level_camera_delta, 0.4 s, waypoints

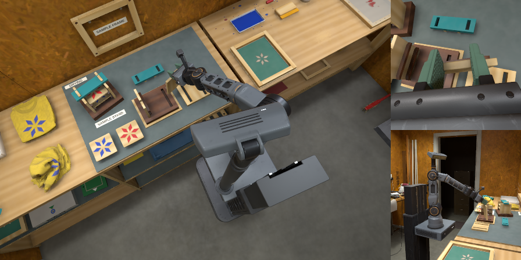R -128 933 629, -65 51 57, 67 2 74, 39. Base. Camera 1168, -3 94 34, 100 3 0

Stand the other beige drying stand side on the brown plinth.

R462506482505432495486 B500500500
